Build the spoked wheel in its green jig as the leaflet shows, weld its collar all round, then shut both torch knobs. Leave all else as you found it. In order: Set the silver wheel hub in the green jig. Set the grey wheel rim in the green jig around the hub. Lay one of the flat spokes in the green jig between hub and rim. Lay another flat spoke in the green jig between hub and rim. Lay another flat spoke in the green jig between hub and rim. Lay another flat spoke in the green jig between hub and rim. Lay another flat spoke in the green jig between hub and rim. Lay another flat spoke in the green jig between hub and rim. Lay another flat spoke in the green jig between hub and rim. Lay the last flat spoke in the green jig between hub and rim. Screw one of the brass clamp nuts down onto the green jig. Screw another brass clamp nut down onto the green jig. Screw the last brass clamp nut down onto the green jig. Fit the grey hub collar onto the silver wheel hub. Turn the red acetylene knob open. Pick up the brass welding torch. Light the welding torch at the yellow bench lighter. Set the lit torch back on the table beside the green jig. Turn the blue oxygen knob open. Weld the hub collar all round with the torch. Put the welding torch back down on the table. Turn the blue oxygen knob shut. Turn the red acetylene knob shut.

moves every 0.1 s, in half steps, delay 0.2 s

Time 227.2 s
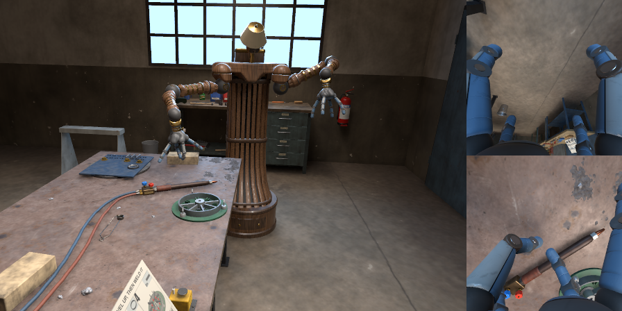C518 R420670748512599507553500415016t500483679i646500658m500518678r354500657e392578844 L668606813507595468555523580195t500610679i610500679m500390679r390500679e699523933

R481498516500510500500
R460500531500522500500
R434502549500534500500
R418504561500544500500e450496573
R407504568498550499500e449492577
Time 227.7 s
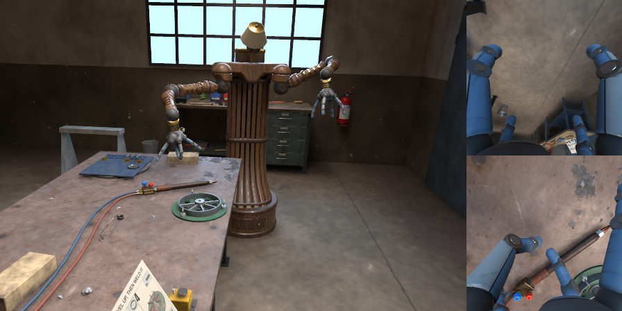C518 R415670753512599506543500410016t500483679i646500658m500518678r354500657e389578848 L668606813507595468555523580195t500610679i610500679m500390679r390500679e699523933

R407504568498550499500e453498579
R407504568500550500500e460498577
R410504567501550498500e466500573
R408502566501550498500e470498577
R409508569500550500500e473502577
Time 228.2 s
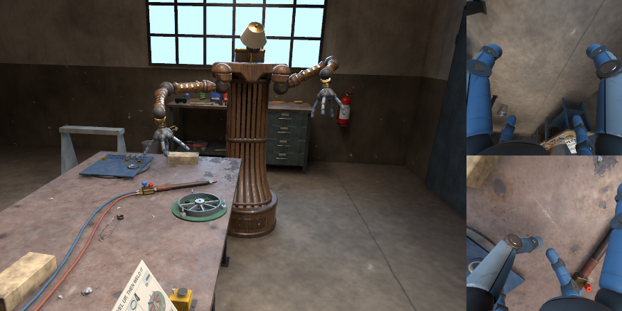C518 R387672772514599498492499400016t500483679i646500658m500518678r354500657e374576875 L668606813507595468555523580195t500610679i610500679m500390679r390500679e699523933

R407502568500550500500e478496568
R409504569500550500500e481498568
R410504567500548500500e485498569
R411504569500548500500e487502560
R408500566502550501500e491494553
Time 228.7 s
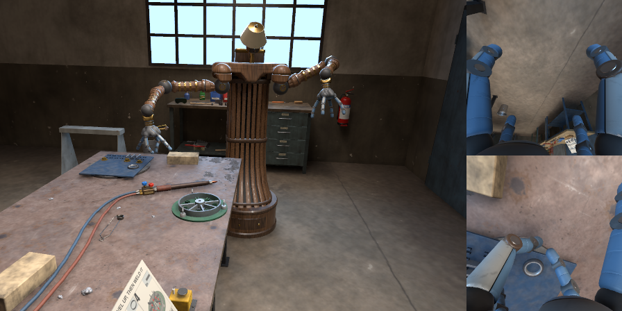C518 R364674789512599492450500413016t500483679i646500658m500518678r354500657e369575892 L668607813507595468555523580195t500610679i610500679m500390679r390500679e699523932

R410506567502550501500e494502553
R410502567500550500500e495500554
R410502567499550502500e497498550
R410504567500550503500e497500540
R411502566500550500500e500500537
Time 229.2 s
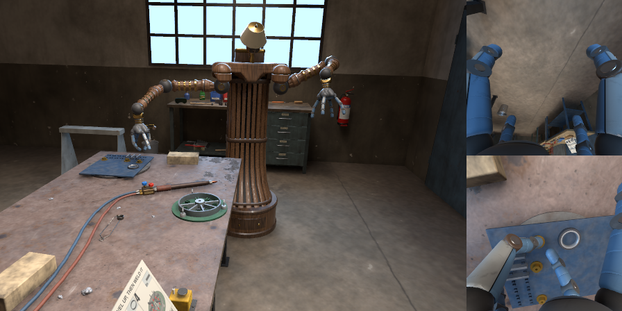C518 R336676810507599488413500451016t500483679i646500658m500518678r354500657e367575912 L668606813507595468555523580195t500610679i610500679m500390679r390500679e699523932

R410504567500550500500e501500533
R411504569502550501500
R417508563500546503500
R427516553500540503500
R457530534499524502500
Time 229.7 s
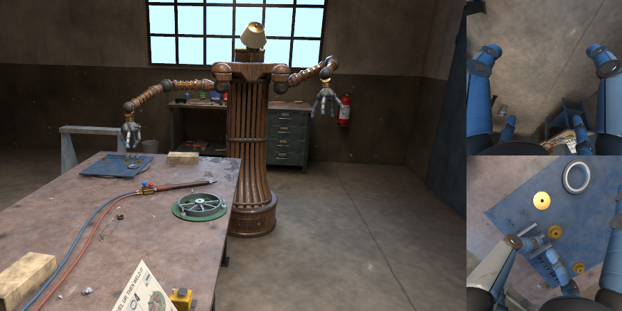C518 R314677827502599486400501493016t500483679i646500658m500518678r354500657e367576919 L668606813507595468555523580195t500610679i610500679m500390679r390500679e699523932

R487540512499508502500e499522492
R500536503
R503522500502500501500
R502510501
hold
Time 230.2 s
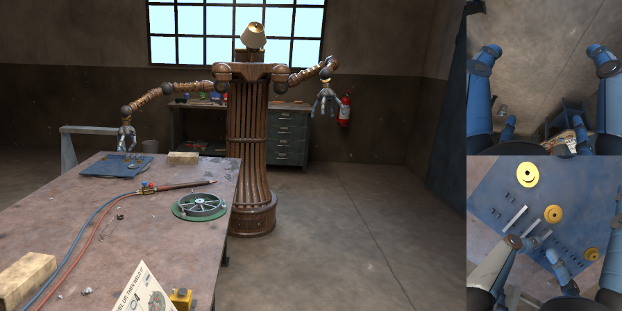C518 R305686833499599486400501508016t500483679i646500658m500518678r354500657e367582920 L668606813507595468555523580195t500610679i610500679m500390679r390500679e699523932

hold
hold
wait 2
R502514501499502502500
R502530501
R503534503500502500500
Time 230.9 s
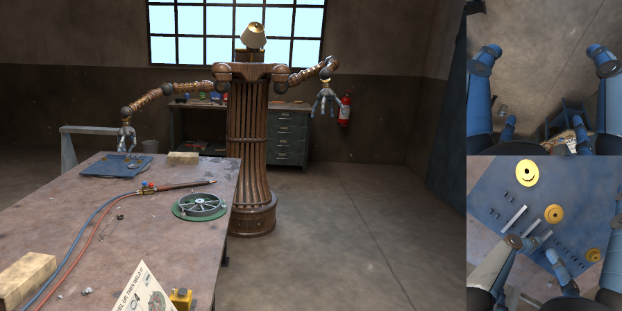C518 R305687832499599486400500508016t500483679i646500658m500518678r354500657e367583920 L668606813507595468555523580195t500610679i610500679m500390679r390500679e699523932

R502528501
R500522503
R503516503
R503508500
R502500501
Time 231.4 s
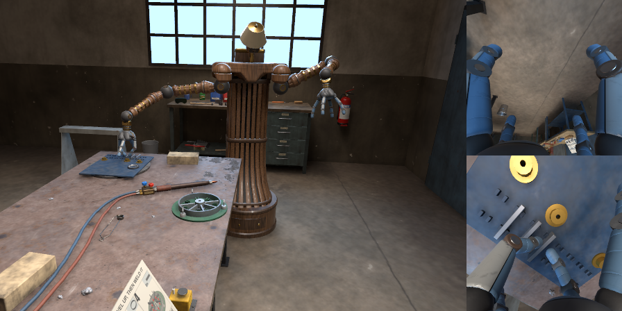C518 R305695833499599486400500510016t500483679i646500658m500518678r354500657e368588918 L668606813507595468555523580195t500610679i610500679m500390679r390500679e699523932

hold
Rt500503500m500498501
Rt500505500m500496501
Rt500505500m500495500
Rt500506500m500494500
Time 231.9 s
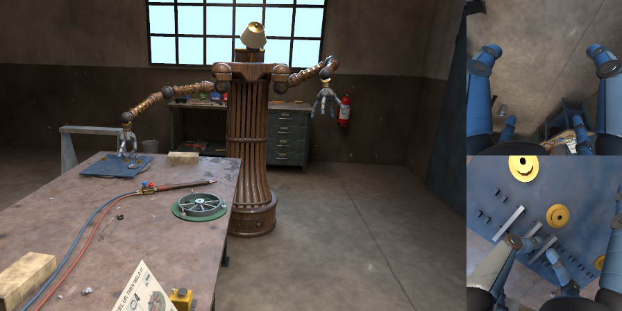C518 R305697833499599486400500510014t500484679i646500658m500517679r354500657e368589918 L668606813507595468555523580195t500610679i610500679m500390679r390500679e699523932

Rt500506500m500494500
Rt500501499m500498499
Rt500510493i497500503m500484490r503500503
Rt500520486i492500506m500471478r507500506
Rt500527481m500463470r508500506
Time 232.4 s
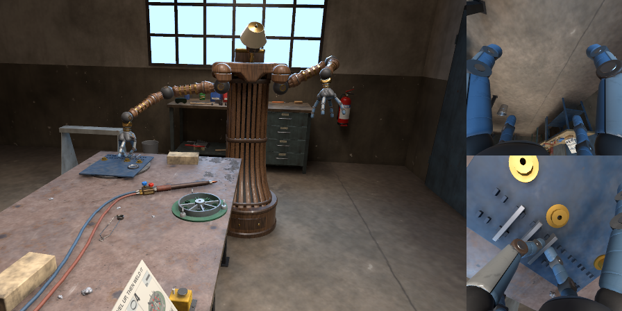C518 R305697833499599486400500510005t500489680i646500658m500513680r354500657e368589918 L668606813507595468555523580195t500610679i610500679m500390679r390500679e699523932

Ri492500506r508500506
Ri492500506r508500506
Ri492500505r508500505
Ri492500505r508500505
Ri492500505r508500505
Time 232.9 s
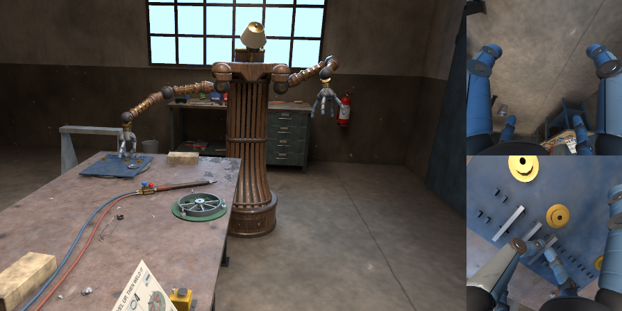C518 R305697833499599486400500510001t500490678i636500666m501511678r364500665e368589918 L668606813507595468555523580195t500610679i610500679m500390679r390500679e699523932

Ri492500505r508500505
Ri491500505r508500505
R502494501i491500504r509500504
hold
Rt500525482i496500502r506500502
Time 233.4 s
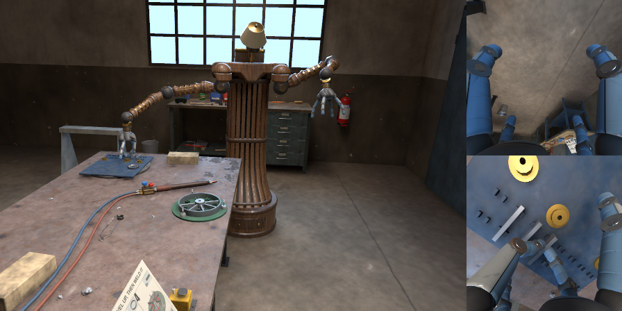C518 R305697833499599486400500510001t500490678i623500674m501511678r376500673e368589918 L668606813507595468555523580195t500610679i610500679m500390679r390500679e699523932

hold
hold
R503480503e497484500
R503460503e495472503
R500436503e496458510
R500418503
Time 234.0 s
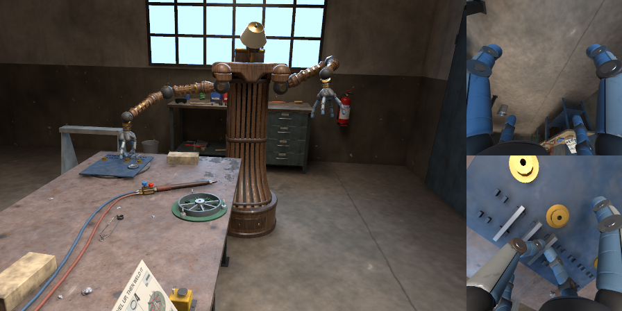C518 R305694832498599486400500510001t500491678i616500677m501511678r385500676e367586919 L667606813507595468555523580195t500610679i610500679m500390679r390500679e699523932

R500410503
R503416503
R502436501
R502458501e500474497 Le500500497
R502478501
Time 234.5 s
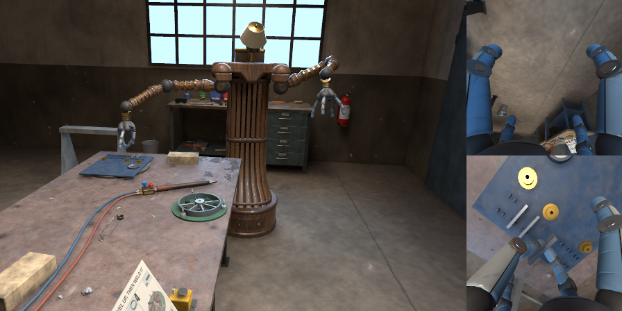C518 R305675833498599486400499510001t500491678i616500677m501511678r385500676e367576923 L668606813507595468555523580195t500610679i610500679m500390679r390500679e699523932

hold
hold
hold
hold
B503506499
B509517497
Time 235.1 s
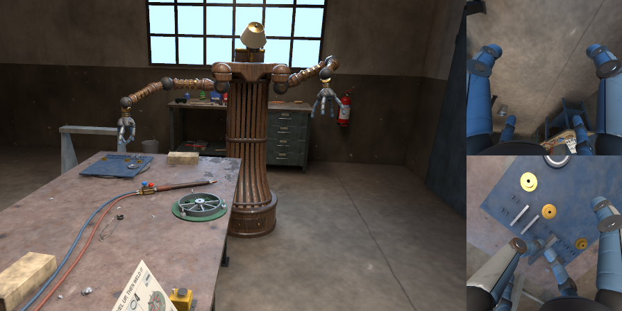C518 R305670832499599486400500510001t500491678i616500677m501511678r385500676e367572923 L668606813507595468555523580195t500610679i610500679m500390679r390500679e699523932

B515529495
B520539494
R508490499 B524548493
B527553492
B528554491
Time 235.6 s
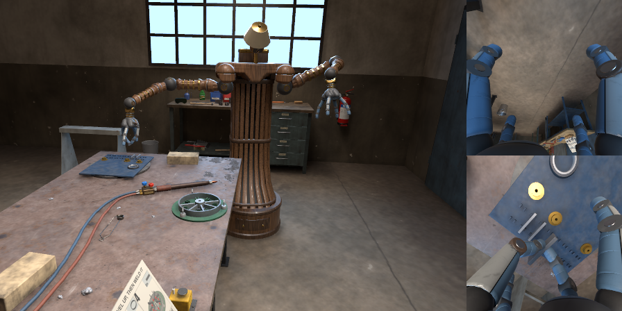C518 R316670831499599486401500511001t500491678i616500677m501511678r385500676e378572921 L677606806507595468556523580195t500610679i610500679m500390679r390500679e711524925

B528552491
B526549492
B522543493
B517534495
B512523496
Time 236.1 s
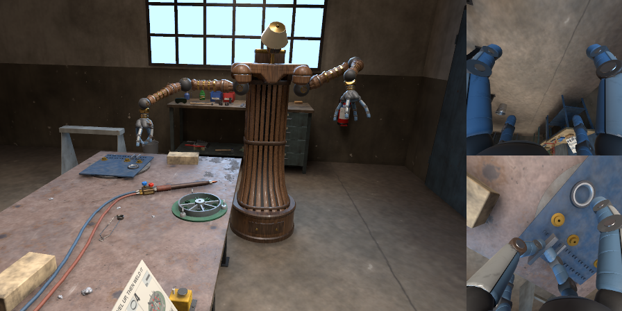C518 R345670824498599486401500514001t500491678i616500677m501511678r385500676e412572911 L706606787505595468559523578195t500610679i610500679m500390679r390500679e745523904

B506511498
B503503499
B507501499
B514502497
B521504495
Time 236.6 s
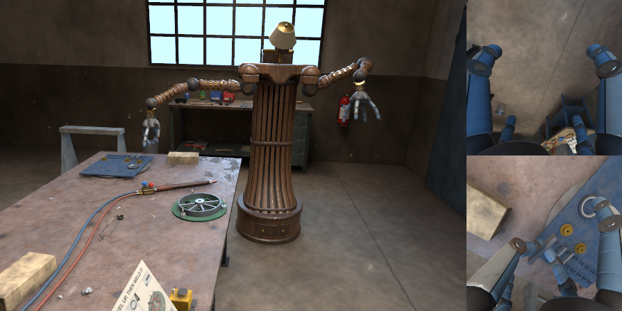C518 R353669823498599486401500516001t500491678i616500677m501511678r385500676e419572909 L713606782505595468560523577195t500610679i610500679m500390679r390500679e751523898

B527506493
B533508492
B538509491
B542509489
B546509488
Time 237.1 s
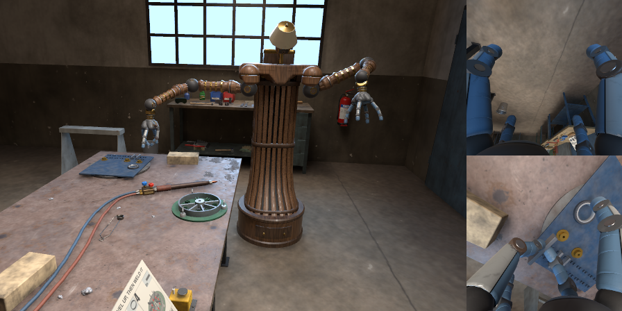C518 R354669814497599486402500518001t500491678i616500677m501511678r385500676e423572897 L713606764504595468561523576195t500610679i610500679m500390679r390500679e755523877

B550510487
B554511487
B557512486
B558512486
B559512485
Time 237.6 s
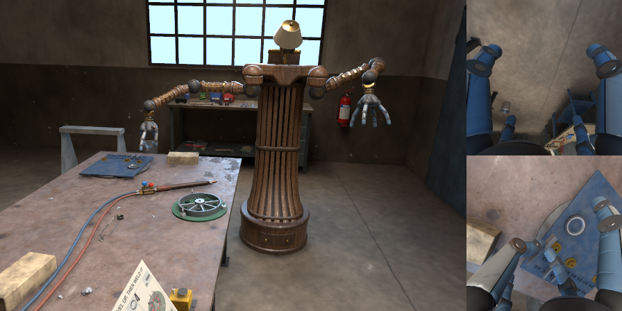C518 R354670800497599486402500522001t500491678i616500677m501511678r385500676e427572882 L711606735503595468565523573195t500610679i610500679m500390679r390500679e758523849

B559513485
B558513486
B557512486
Rm499464471 B555511486
B552511487
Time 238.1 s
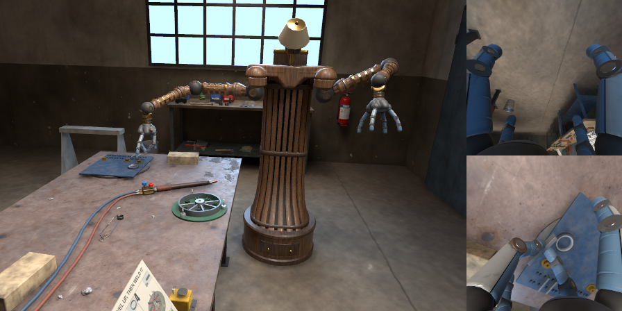C518 R356670781496599487404500528001t500491678i616500677m501511678r385500676e432572859 L708606696501595468569523569195t500610679i610500679m500390679r390500679e761523808

B549510488
B545509489
B541509490
B536508491
B530506492
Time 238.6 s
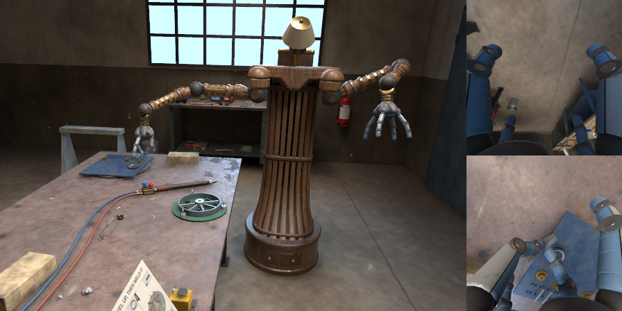C518 R355670764495599487405500532001t500491678i616500677m500511678r385500676e436572839 L704606662500595468572523566195t500610679i610500679m500390679r390500679e761523771

B523505494
B517504496
B511503497
hold
hold
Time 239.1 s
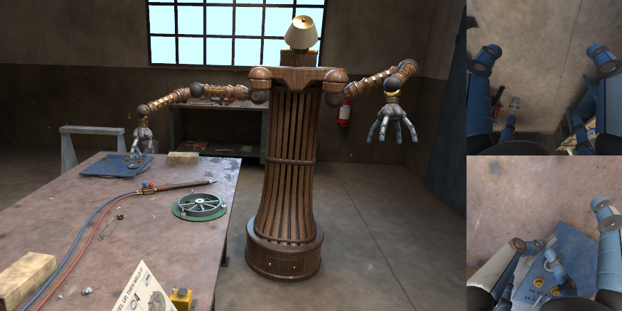C518 R355670755495599487406500535001t500491678i616500677m500511678r385500676e438572827 L700606644499595468574523564195t500610679i610500679m500390679r390500679e761523752

hold
hold
hold
hold
hold
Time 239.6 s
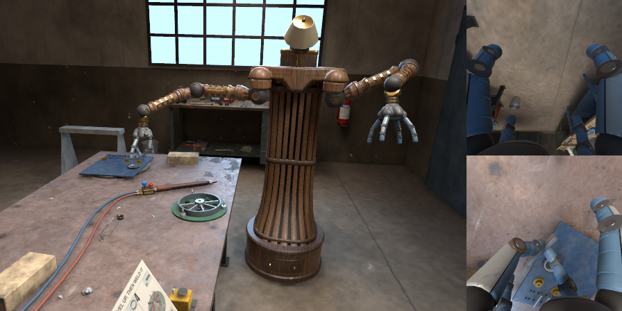C518 R355670755495599487406500535001t500491678i616500677m500511678r385500676e438572827 L700606643499595467574523563195t500610679i610500679m500390679r390500679e761523750

hold
hold
R517498486500494500500
R537500463500484500500
R559504438500474500500
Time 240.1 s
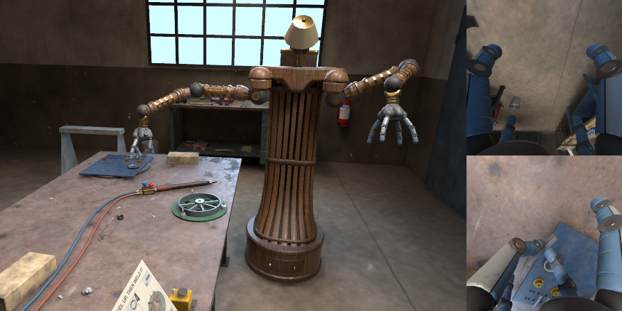C518 R355670755495599487406500535001t500491678i616500677m500511678r385500676e438572827 L700606643499595468574523563195t500610679i610500679m500390679r390500679e761523750

R577506421500466500500e496496483
R589506410500462500500e491492471
R592506405500460500500e490498465
R592506405498460499500e488504458
R592508405498458499500e488508453
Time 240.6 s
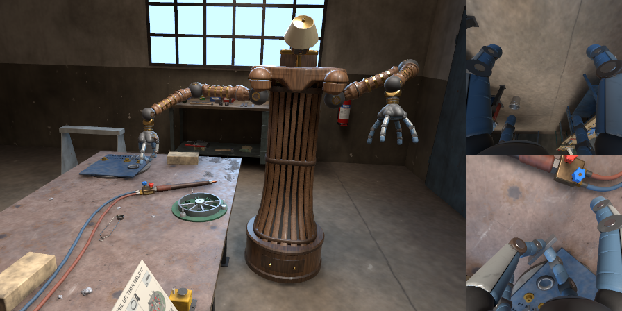C518 R372672736498599486400500509001t500491678i616500677m500511678r385500676e437571823 L700606643499595468574523564195t500610679i610500679m500390679r390500679e761523750

R591506404498458499500e489506445
R594508404500460500500e488506437
R594508404500460500500e489512433
R592506405498460499500e492512430
R592508405498460499500e495514424
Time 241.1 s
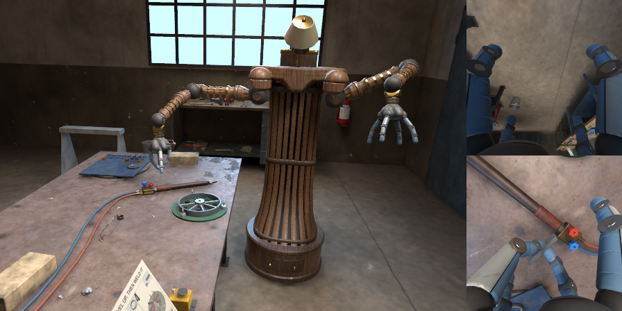C518 R397675709504599487405500470001t500491678i616500677m500511678r385500676e433572810 L700606643499595468574523563195t500610679i610500679m500390679r390500679e761523750

R592506405498460499500e497514412
R594506404498460499500e500516408
R591506404500460500500e506514402
R591508404500460500500e511518396
R590508406497460500500e515520400
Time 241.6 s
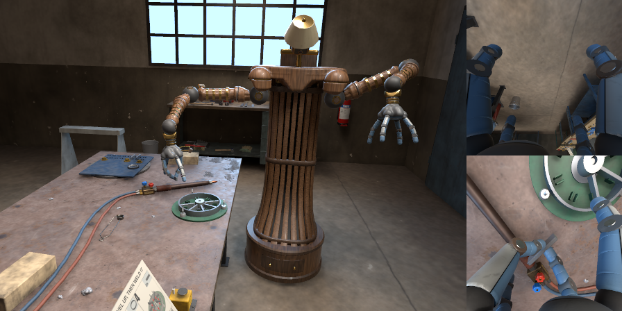C518 R422677682509599489423500436001t500491678i616500677m500511678r385500676e432575788 L700606643499595468574523563195t500610679i610500679m500390679r390500679e761523750

R585512415497464500500e520522401
R571516427500470500500
R542530457500482500500
R516542487497492500500
R502536501497498500500
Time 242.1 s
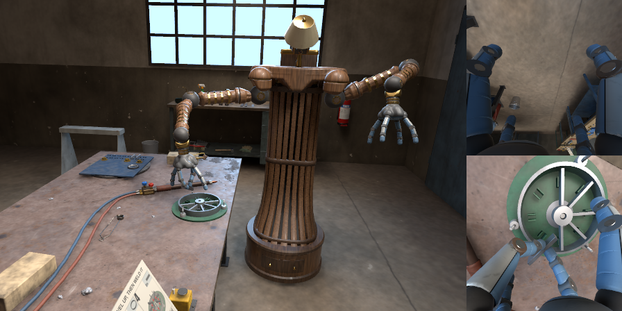C518 R444681656513599493450501413001t500491678i616500677m500511678r385500676e436581761 L700606643499595468574523563195t500610679i610500679m500390679r390500679e761523750

R499522504
R499508502
hold
R502498501
hold
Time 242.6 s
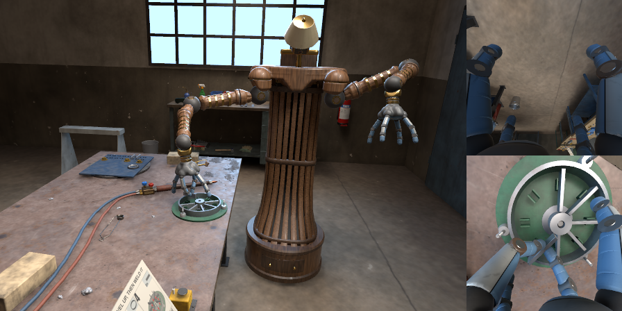C518 R446690654513599493453500411001t500491678i616500677m500511678r385500676e437586758 L700606643499595468574523563195t500610679i610500679m500390679r390500679e761523750

hold
hold
hold
R500498503
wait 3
R500510500502502504500e505496485
R500520500503504508500
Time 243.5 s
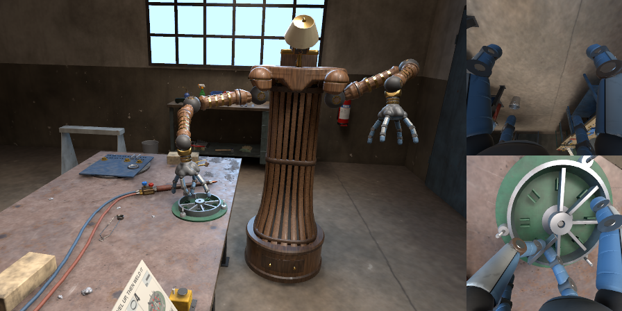C518 R446690655513599493453500412001t500491678i616500677m500511678r385500676e437587759 L700606643499595468574523563195t500610679i610500679m500390679r390500679e761523750

R502526501503504505500
R500526503
R500526503
R500522503
R500520503
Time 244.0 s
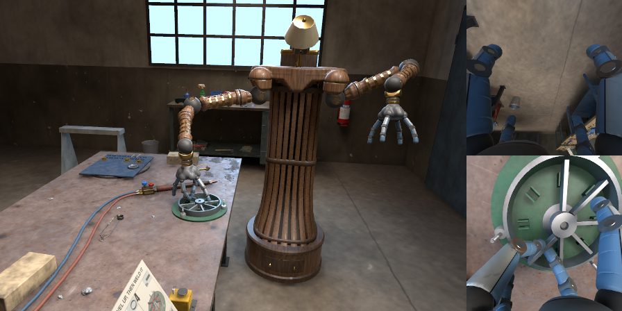C518 R446696654509599495451500413001t500491678i616500677m500511678r385500676e438588756 L700606643499595468574523563195t500610679i610500679m500390679r390500679e761523750

R500516500499500502500
R500510500
R502504501
hold
hold
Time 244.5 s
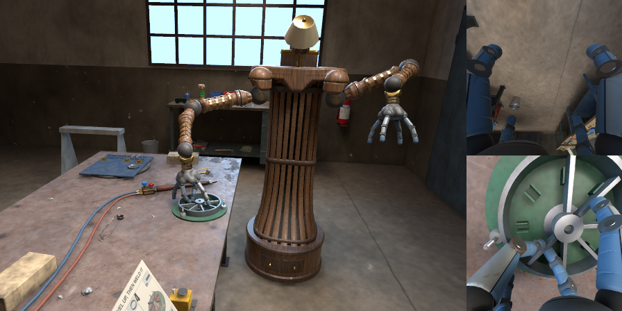C518 R446700655509599495451500413001t500490678i616500677m500511678r385500676e439591756 L700606643498595468574523563195t500610679i610500679m500390679r390500679e761523750

Rt500513492m499480487
Rt500501500m500499500
Rt500499500m500501500
Rt500499500m500501500
Rt500499499m500502499
Rt500497499i502500499m500502499r498500499
Rt500495499i511500494m500505500r487500493
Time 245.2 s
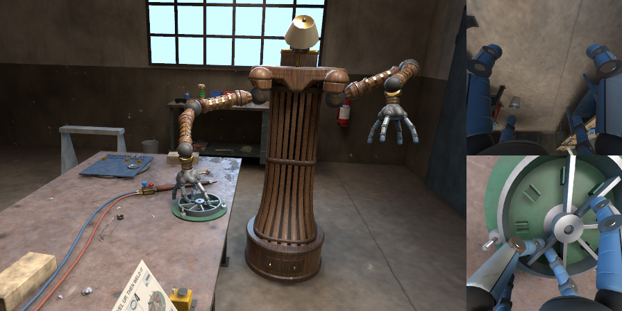C518 R446701655509599494451499413006t500488679i616500677m500513679r385500676e439592756 L700606643499595468574523563195t500610679i610500679m500390679r390500679e761523750

Rt500494500i514500492r478500488
Rt500497501i526500483m500503501r480500489
Ri517500488r487500492
Ri512500491r490500492
Ri505500496r492500494
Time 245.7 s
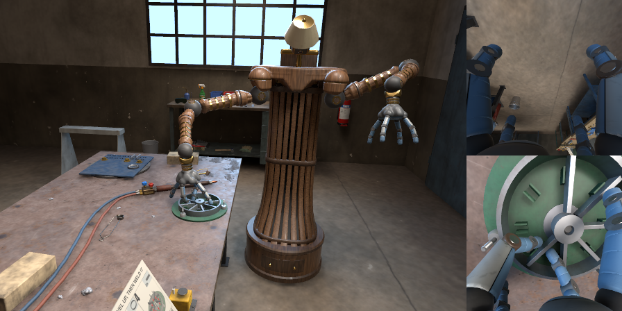C518 R446701655509599494451500413016t500482679i637500665m500518679r364500665e439592756 L700606643499595468574523563195t500610679i610500679m500390679r390500679e761523750

Ri504500497r494500495
hold
Rr499500499
R499488502e501490490
R499470502e498478493
R502444501e495468503
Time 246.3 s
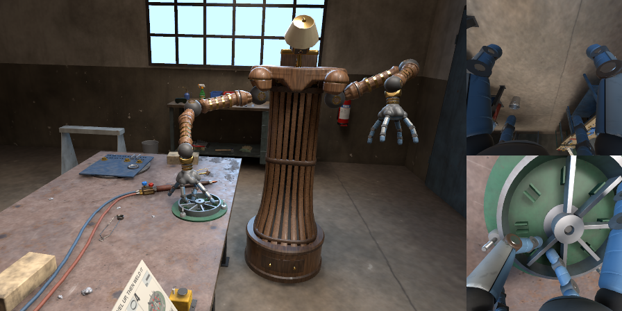C518 R446701655509599495451500413016t500482679i645500658m500518679r355500658e439592755 L700606643499595468574523563195t500610679i610500679m500390679r390500679e761523750

R502418501e492456509
R502404501e492448509
R500400503e495446503
R500414503e497456500
R500438500e500470497
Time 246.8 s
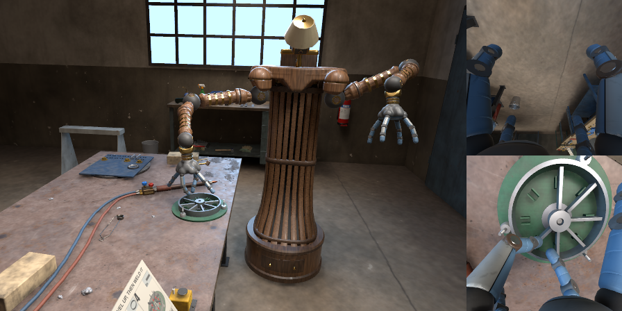C518 R446684655508599494451499413016t500482679i645500658m500518679r354500658e437581758 L700606643499595468574523563195t500610679i610500679m500390679r390500679e761523750

R502466501
R499484502
hold
hold
hold
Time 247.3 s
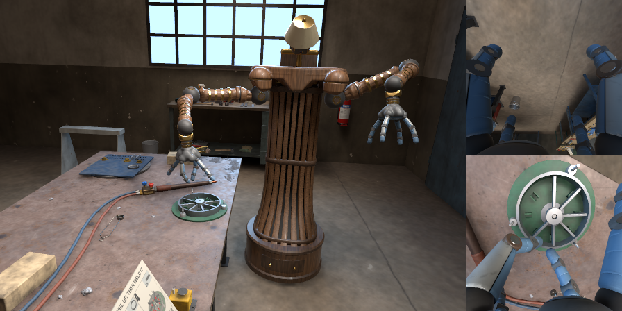C518 R446670655508599494451499413016t500482679i645500658m500518679r354500658e436572760 L700606643499595468574523563195t500610679i610500679m500390679r390500679e761523750

B498500500
B492498502
B484496504
B476494507
B467492509
